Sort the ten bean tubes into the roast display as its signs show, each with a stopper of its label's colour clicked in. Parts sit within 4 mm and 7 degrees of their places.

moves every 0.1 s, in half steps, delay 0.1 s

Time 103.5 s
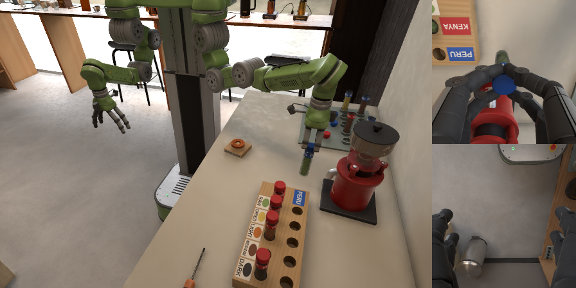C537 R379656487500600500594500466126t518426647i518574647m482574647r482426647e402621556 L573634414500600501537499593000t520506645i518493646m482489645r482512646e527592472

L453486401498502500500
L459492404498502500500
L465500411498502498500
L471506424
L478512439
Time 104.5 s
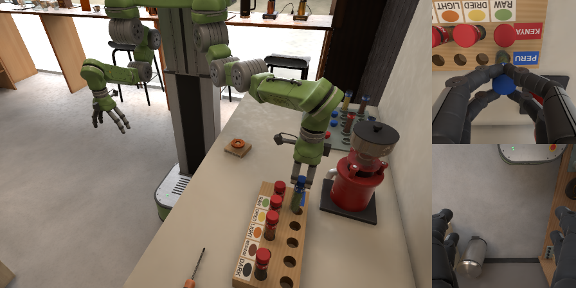C537 R379656487500600500594500466126t518426647i518574647m482574647r482426647e402621556 L558634379500600500539500592000t520506645i518493646m482489645r482512646e525585447

hold
L509502504
L518506507
L513508506
L505508503
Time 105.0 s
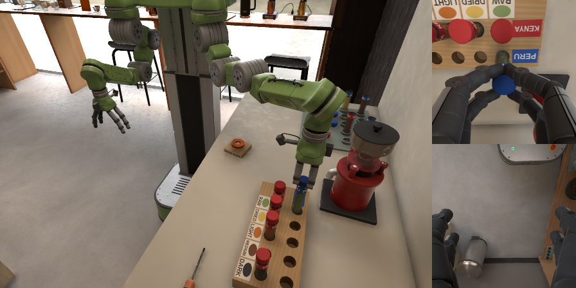C537 R379656487500600500594500466126t518426647i518574647m482574647r482426647e402621556 L560635379500600500539500592000t520506645i518493646m482489645r482512646e526585448

L498514502
L496520503
L496526503
L496528501
L496528501
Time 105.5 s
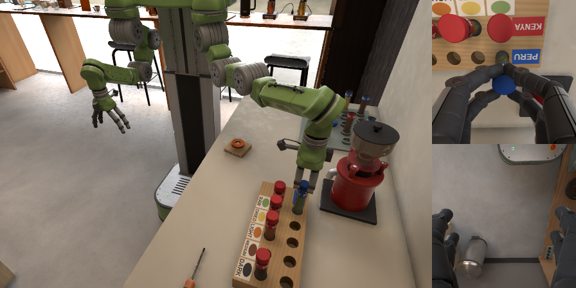C537 R379656487500600500594500466126t518426647i518574647m482574647r482426647e402621556 L560641379500600500539500592000t520506644i518493646m482489645r482512646e526588448

L496522499
L496512501
hold
hold
hold
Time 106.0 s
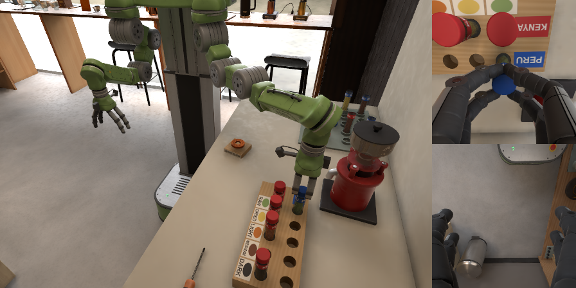C537 R379656488500600500594500466126t518426647i518574647m482574647r482426647e402621556 L560645378501600500539500592000t520506644i518493646m482489645r482512646e526591447

L498504502m500515494r500483493
Lt499499498i500509495m500509496r500489495
Lt499510501i500494499m500496499r500502499
Lt499518502i500484501m500488501r500511501
Lt499518503i500482502m500486502r500513502
Lt499512502i500482502m500486503r500512502
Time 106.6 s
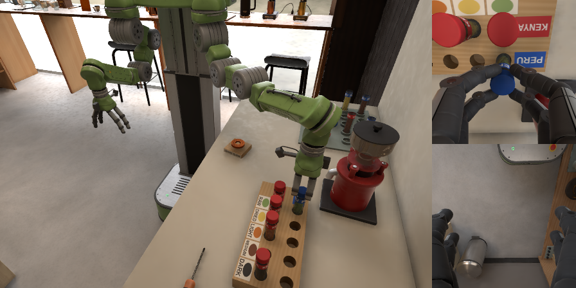C537 R379656488500600500594500466126t518426647i518574647m482574647r482426647e402621556 L560645378501600500539500592016t519518646i518486645m482483645r482517646e526591447

Lt500504500i500491501m500493501r500505500
Li500498500m500499500r500501500
L499492504t500499500i500502500
L499478504m500502500
L501462506e504486499
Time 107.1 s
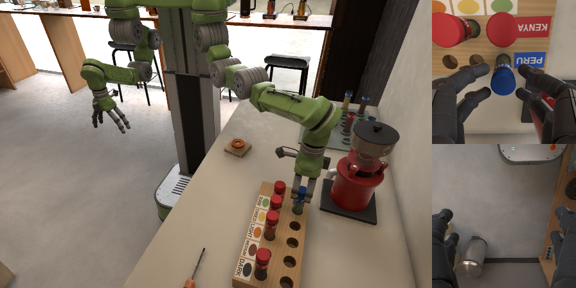C537 R379656487500600500594500466126t518426647i518574647m482574647r482426647e402621556 L560645379500600500539500592034t519525646i518475647m482474647r482525647e526591448

L511454524
L521454547
L532464571
L541470586
L549478598
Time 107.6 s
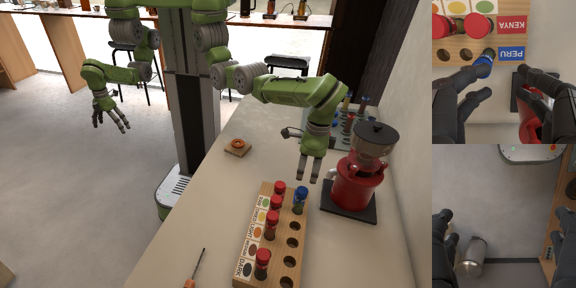C537 R379656487500600500594500466126t518426647i518574647m482574647r482426647e402621556 L565635389501600499539500592033t518524647i518475646m482475647r482525647e527590453

L552484602502498502500
L553490604
L553496604502498502500e515516558
L554504604
L554510602500498500500
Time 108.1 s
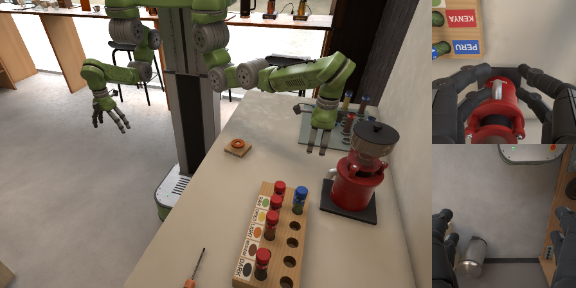C537 R379656488500600500594500466126t518426647i518574647m482574647r482426647e402621556 L579632415500600499537500593033t518524647i518475646m482476647r482525647e531593470

L554518602500496500500
L554524600
L553530598502498500500e513520546
L551536596502498500500e511518545
L549542595502496500500e512524542
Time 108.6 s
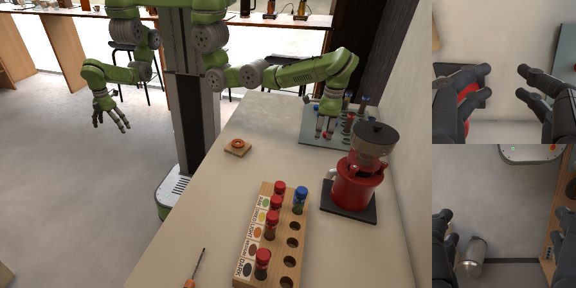C537 R379656488500600500594500466126t518426647i518574647m482574647r482426647e402621556 L594639441500600499535501594033t518524647i518475646m482476647r482525647e534599484

L548546591
L550548590
L550548590500498500500
L548550589
L548550589502498498500
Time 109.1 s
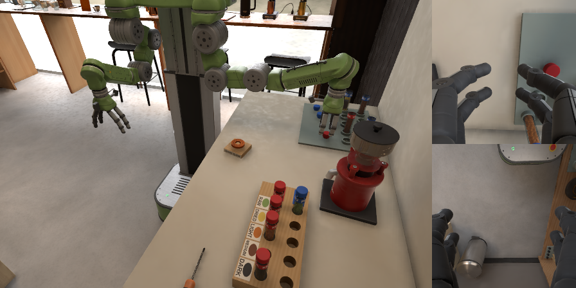C537 R380656488500600500594500466126t518426647i518574647m482574647r482426647e402621556 L607652465499600499533501594033t518524647i518475646m482476647r482525647e538607495

L544548583502498498500
L541544574
L534536561
L525526546
L513512526
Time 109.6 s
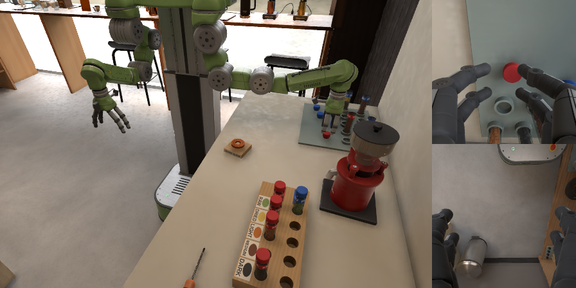C537 R380656488500600500594500466126t518426647i518574647m482574647r482426647e402621556 L618664485499600500532500595033t518524647i518475646m482476647r482525647e544614502

hold
L498498500
hold
hold
hold
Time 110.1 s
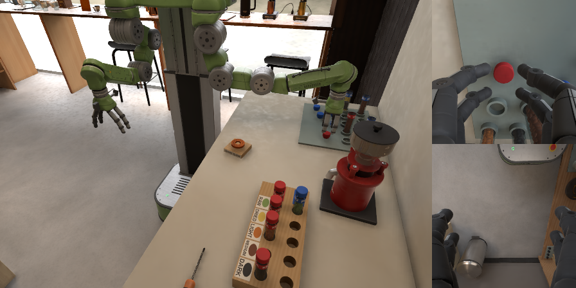C537 R379656488500600500594500466126t518426647i518574647m482574647r482426647e402621556 L619665487500600500532500595033t518524647i518475646m482476647r482525647e545615504

L500516500t500495500i500505500m500505500r500495500
L500532500
L500534500t500495500i500505500m500505500r500495500
L500522500t500495500i500505500m500505500r500495500
L498508500t500495500i500505500m500505500r500495500
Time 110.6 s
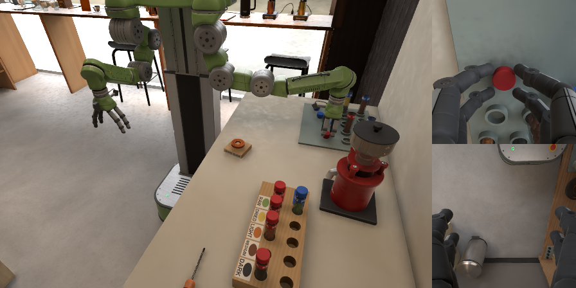C537 R380656488500600500594500466126t518426647i518574647m482574647r482426647e402621556 L619671486500600500532500595022t518519647i518480647m482480647r482520647e545617504

Lt500495500i500505500m500505500r500495500
Lt500495500i500505500m500505500r500494500
Lt500495500i500505500m500505500r500495500
L498500502t500497500i500505500m500505500r500494500
Li500501499m500502499r500498499
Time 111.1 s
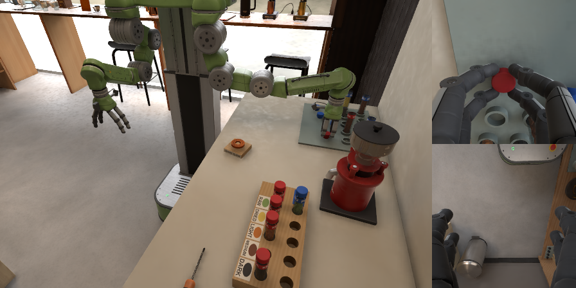C537 R379656488500600500594500466126t518426647i518574647m482574647r482426647e402621556 L619671486500600500532500595010t518512647i518486647m482486647r482513647e545618504

Lt500494497i500508496m500508496r500492496
Lt500489495i500515493m500514493r500486493
Lt500490496i500514495m500513495r500488495
Li500512495
L498498500m500510496
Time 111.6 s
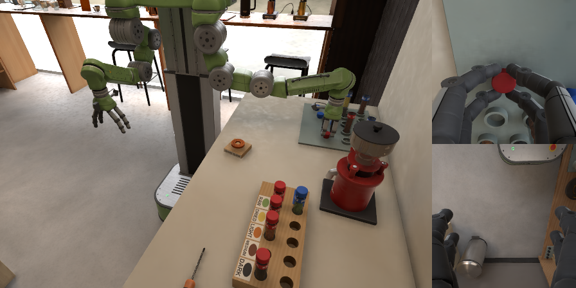C537 R380656488500600500594500466126t518426647i518574647m482574647r482426647e402621556 L619672487500600500532500595004t519509646i518489646m482490645r482509645e545618504

Li500511496m500511496r500489496
hold
hold
L498470502
L502440502
L513418504t499491496i500512495m500512495r500488495
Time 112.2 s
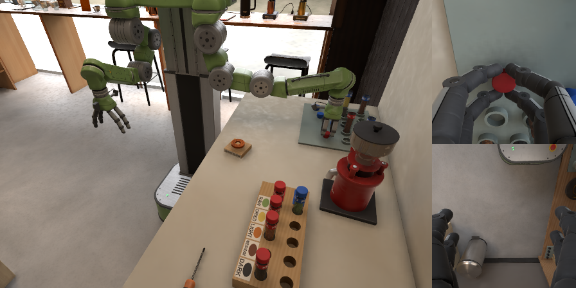C537 R380656488500600500594500466126t518426647i518574647m482574647r482426647e402621556 L619670487500600500532500595002t519509646i518490646m482491646r482509646e545617504

L524408510t499492496i500511495m500511495r500489495e533448500
L537404513
L547408513
L554418514
L556434518
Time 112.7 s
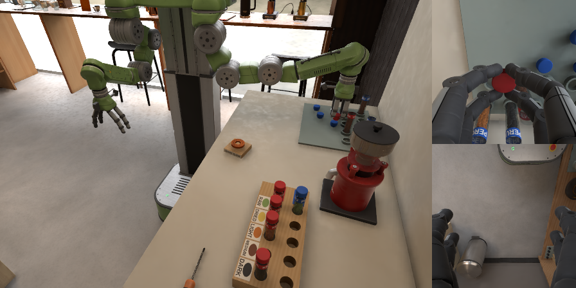C537 R380656488500600500594500466126t518426647i518574647m482574647r482426647e402621556 L627647489500600500532500595002t519509646i518490646m482491646r482508646e554602503

L554460518t499492497i500512495m500512495r500488495
L552482516t499490496i500514494m500513494r500486494
L545506514t499489495i500516493m500515493r500484493
L534518510t499488494i500517492m500516492r500483492
L517516505
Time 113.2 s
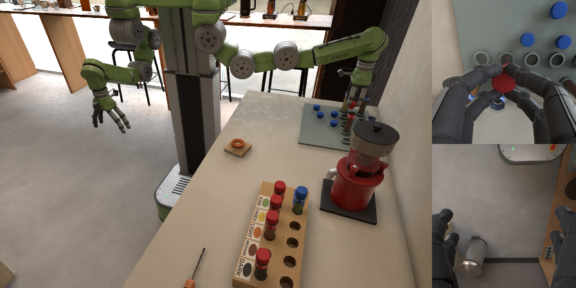C537 R380656488500600500594500466126t518426647i518574647m482574647r482426647e402621556 L642638493499600500532500595002t519508646i518490646m482491646r482508646e567589504

L504506501
Lt499491496i500514494m500514494r500486494
Lt499492497i500512495m500511495r500489495
hold
hold
